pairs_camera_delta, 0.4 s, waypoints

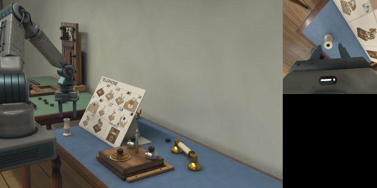R -369 103 1715, -1 97 22, 100 2 -2, 56. Base. Camera 606, 2 -97 -23

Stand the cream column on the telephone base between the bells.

position x=-7 y=+58 z=+13 | base forward=+0 left=+0 turn_left=+0.0
